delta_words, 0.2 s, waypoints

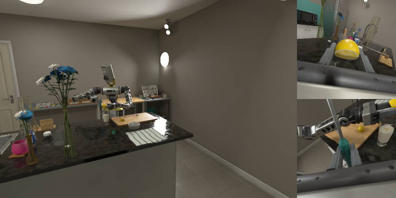R -605 390 1952, 90 37 -21, -22 0 -97, 19. L -494 400 1719, -48 -10 -87, -88 -1 48, 51. Base. Camera 608, 0 18 98, 100 1 0

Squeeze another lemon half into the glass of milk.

R right 0 close 19 L right 0 close 5 B500500500
